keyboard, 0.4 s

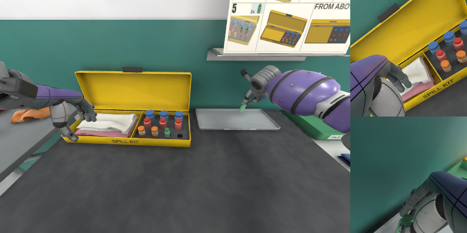R 379 325 539, -16 93 34, 89 -1 45, 9, tips 15 33 124, 24 55 125, 6 59 125, -10 41 60. L -253 219 237, 0 100 0, -1 0 -100, 60, tips 15 -9 124, 21 -84 125, 4 -84 125, -13 -85 121. Base. Head 0 38. Camera 412, 0 62 79, 100 0 0

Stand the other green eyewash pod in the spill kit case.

R> a22 r5 s44 q6 x9 thumb 1 2 0 index 0 -1 0 middle 0 -1 0 ring 0 1 -2
